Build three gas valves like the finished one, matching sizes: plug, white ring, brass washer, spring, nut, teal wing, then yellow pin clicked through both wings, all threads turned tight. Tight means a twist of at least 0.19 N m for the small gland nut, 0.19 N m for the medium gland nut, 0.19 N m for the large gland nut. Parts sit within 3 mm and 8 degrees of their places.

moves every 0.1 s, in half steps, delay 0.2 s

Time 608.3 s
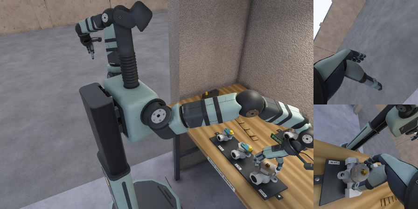C536 R601682381500600501406500533075t512496605i520583605m506583605r492535552e568604385 L385624571498600502525503403081t513510603i518411604m503411605r489410602e441556506

hold
R498498500500474498500
R500498498500430498500
R498498500498398498500
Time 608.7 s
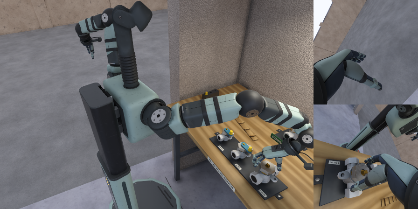C536 R601682381500600501404500526076t513495605i519584606m505584605r492534555e568604387 L385624570499600502525503403081t513510603i518411604m503411605r489410602e441556506

R496496501498388500500
R498496498498388500500
R497496496498386500500
R497498496500386498500
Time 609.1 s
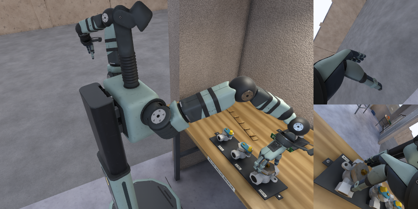C536 R601682381500600500413500451076t513495605i519584606m505584605r492534555e565596402 L385624571498600502525502403081t513510603i518411604m503411605r489410602e441556506

R497498496500388498500e455440537
R500498498498388500500
R500498498498386500500
R500500498500386500500
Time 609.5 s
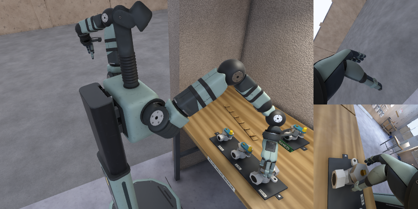C536 R601682381500600500479500402076t513495605i519584606m505584605r492534555e556584410 L385624571499600502525503403081t513510603i518411604m503411605r489410602e441556506

R499500496500386500500
R499500496500386500500
R500502498500386500500
R500504498500392498500e488476437
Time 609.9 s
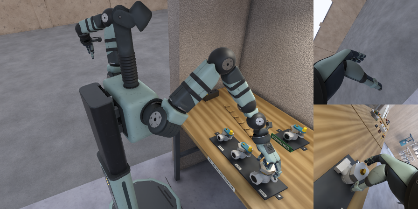C536 R600682381499600501559501419076t513495605i519584606m505584605r492534555e548574408 L385624571499600502525502403081t513510603i518411604m503411605r489410602e441556506

R500502498500400498500e494488452
R500500500500406500500e502496447
R500500502500406500500
R500502500500404500500
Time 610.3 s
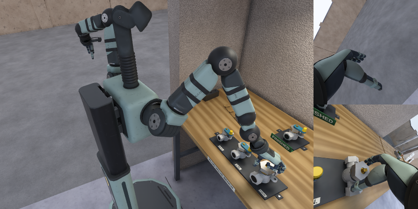C536 R600682381500600500599500488076t513495605i519584606m505584605r492534555e547571396 L385624571499600502525502403081t513510603i518411604m503411605r489410602e441556506

R500502498500398500500
R500500500502392500500
R500500502502388500500
R500500502500384500500
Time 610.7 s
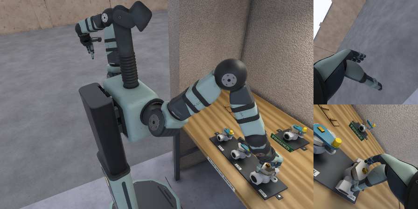C536 R601682381500600501581500559076t513495605i519584606m505584605r492534555e548575375 L385624570499600502525503403081t513510603i518411604m503411605r489410602e441556506

R498500500500384498500
R498498500500386498500
R498498500500386500500
R498498500500388500500
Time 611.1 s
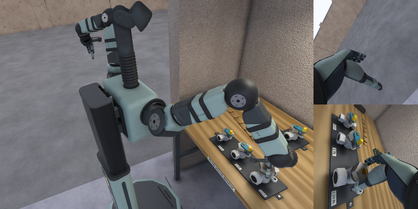C536 R601682381501600500509500600076t513495605i519584606m505584605r492534555e555586367 L385624571498600502525503403081t513510603i518411604m503411605r489410602e441556506

R498498498500386500500
R498496498498386500500t500499500
R498496498498388500500t500502500i500497500m500496500
R498496500498388500500t500503500i500496500m500495500
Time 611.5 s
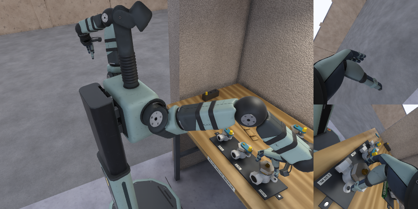C536 R601682381501600500432500573076t513495605i519584606m505584605r492534555e562601366 L385624570498600502525503403081t513510603i518411604m503411605r489410602e441556506

R496498499498416500500m500495500
R496498501500460500500t500505500i501497500m500495500
Rt500501499i501497499
Rt500500499i500497500
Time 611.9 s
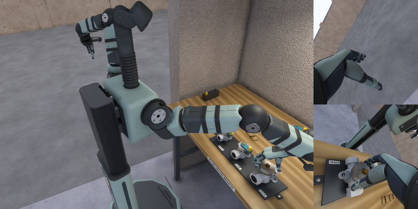C536 R601682381501600501405500533067t513499606i520579606m505578605r492534555e566608371 L385624571498600502525503403081t513510603i518411604m503411605r489410602e441556506

Rt500502499i500498500
R498498500t500503500i500498500m500498500
R498498500498500500500t500501500
R496498501498494500500t500503500i500496500m500495500
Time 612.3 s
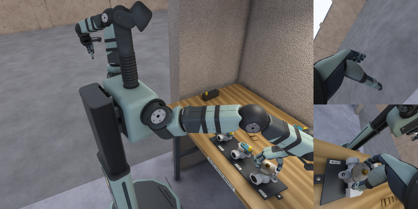C536 R601682381501600501405500533062t513501604i520576605m505576605r492534555e566608371 L385624570499600502525503403081t513510603i518411604m503411605r489410602e441556506

R496500499500490500500t500505500i500495500m500495500
R496500499500492500500i500495500m500495500
Rt500505500i500495500m500495500
R498498500t500504500i500495500m500495500
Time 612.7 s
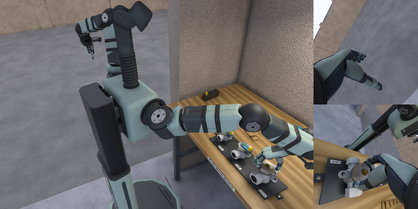C536 R600682381500600500404500528053t513505605i520571605m505570605r492534555e567608372 L385624571498600502525503403081t513510603i518411604m503411605r489410602e441556506

Rt500504500i500495500m500501500
Rt500508500m500496499
R498498500500510500500t501523497i499490499m500489497r500500498
R498500500502548500500t502536491i498482497m499481495
R498500500502588500500t503539488i498480496m499480494r500500498
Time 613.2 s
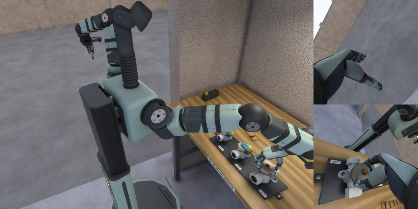C536 R600682381500600500405500530048t513508605i520568605m506569605r492534555e567608372 L385624571499600502525503403081t513510603i518411604m503411605r489410602e441556506

R496500501500608500500t503540487i498478495m499478493r500500498
R496500501500610500500r500500498
R498500500500610500500r500500498e469432499
R498500500500610500500r500500498
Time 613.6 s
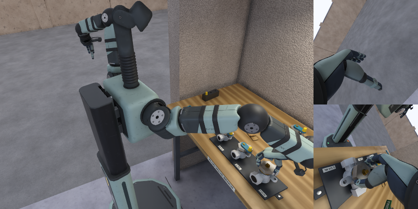C536 R600682381500600500447500585045t512510605i521567605m505568605r492534552e562600367 L385624570499600502525503403081t513510603i518411604m503411605r489410602e441556506

R498500498500610498500t504532492i497483497m500482496r500500498
R498500498500608498500t504531493i497484497m500483496r500500498
R498500498502610500500t505534491i497482497m500481495r500500498
R497500496502608500500t506538489i498480496m499479494r500501498
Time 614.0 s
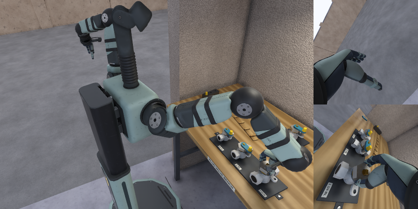C536 R600682381500600500516500599045t511510605i521567605m505568605r492534550e555585369 L385624571498600502525503403081t513510603i518411604m503411605r489410602e441556506

R497500496500608500500t506539487i498478495m499478493
R497500496498608500500m499477493r500501499
R495500497498604500500r500501499
R495498495500602500500
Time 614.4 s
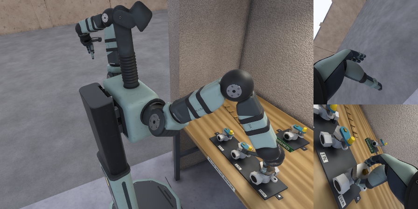C536 R601682381500600500587500548045t514511605i521568605m505569605r492535548e549575377 L385624571498600502525503403081t513510603i518411604m503411605r489410602e441556506

R495498495500598500500e493484598
R495498495500592500500t501538488e494494590
R495496497500594498500e498502575
R495494495498600500500
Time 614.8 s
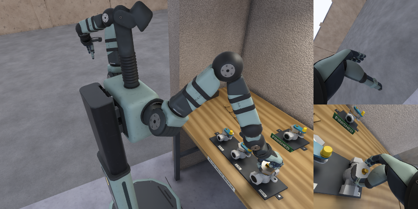C536 R601682381500600501599500488045t517511605i521568605m505568605r492536547e547571396 L385624571498600502525503403081t513510603i518411604m503411605r489410602e441556506

R497494494498606500500
R497492494498610498500t498539487m500479493
R497492496500612498500
R497492496500610498500
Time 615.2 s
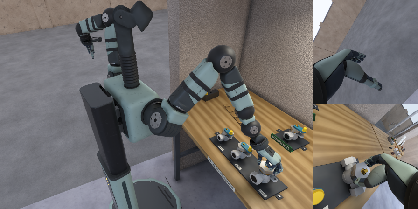C536 R601683381500600501565501424045t517509605i521567605m505567605r492536547e548575411 L385624571498600502525503403081t513510603i518411604m503411605r489410602e441556505

R495492497500612500500
R495492497500612500500
R496492499500612500500i497481496m499481494
R494492499500612502500
